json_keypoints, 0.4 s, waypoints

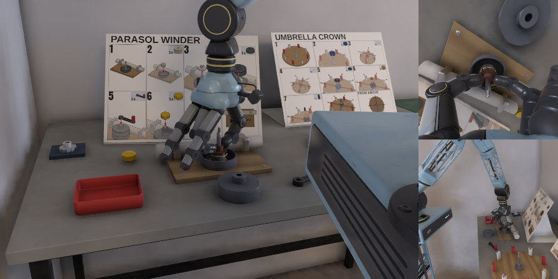R 517 329 827, 0 0 -100, -72 70 0, 19, tips 0 -22 158, 30 125 157, 0 20 160, -30 125 157. Camera -230 354 1139, 93 -1 -36, 0 -100 2
{"arm": {"points": [516.4, 328.9, 947.1, 530.9, 315.4, 827.1, 503.0, 342.6, 827.0], "thumb": [0.0, -22.0, 157.7], "index": [30.3, 124.6, 157.0], "middle": [0.0, 20.2, 159.7], "ring": [-30.3, 124.9, 156.7]}}

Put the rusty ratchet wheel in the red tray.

{"arm": {"points": [516.0, 329.0, 944.9, 523.9, 322.2, 824.9, 509.6, 336.2, 824.8], "thumb": [0.0, -17.9, 155.6], "index": [30.3, 117.6, 163.0], "middle": [0.0, 12.8, 156.7], "ring": [-30.3, 117.9, 162.7]}}
